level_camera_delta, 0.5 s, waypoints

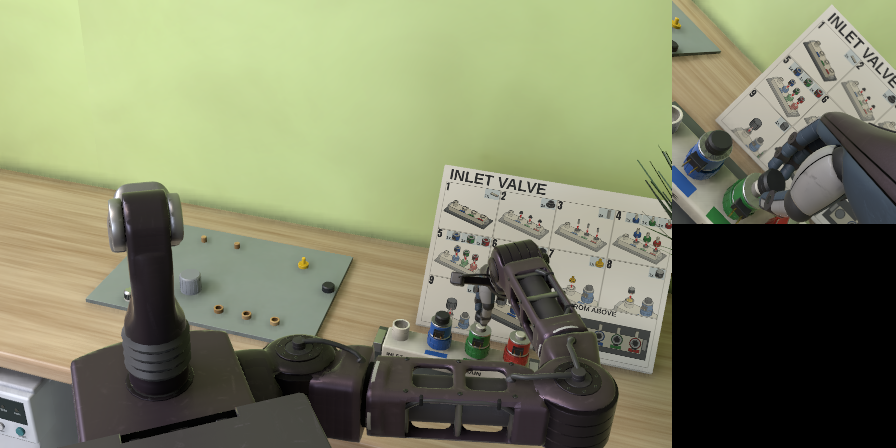R 279 746 1005, -2 100 10, 13 -9 99, 18, tips 12 17 105, 20 48 106, 5 48 106, -9 35 47, -18 35 43. Base. Camera 877, 2 51 86, 100 -5 0

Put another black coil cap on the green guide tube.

R502515499500500500485t501513498i499494498m500494497r500500500l501499501 B500500500
